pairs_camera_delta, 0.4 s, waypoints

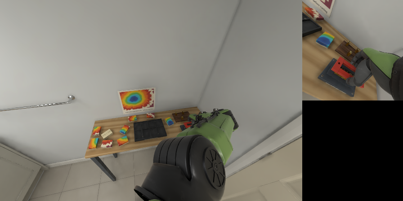R 364 209 915, 9 76 64, -17 -63 76, 43, tips 14 17 124, 24 75 125, 6 76 125, -10 43 56. Base. Head -60 40. Camera 835, 0 -76 -65

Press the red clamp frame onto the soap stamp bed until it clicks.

position x=+0 y=+12 z=+10 rotation rx=-0.2 ry=+0.0 rz=+0.0 grip=-15 thumb thumb_x=+4 thumb_y=+42 thumb_z=-15 index index_x=-2 index_y=-23 index_z=-6 middle middle_x=-1 middle_y=-21 middle_z=-8 ring ring_x=+0 ring_y=+0 ring_z=+0 | base forward=+0 left=+0 turn_left=+0.0
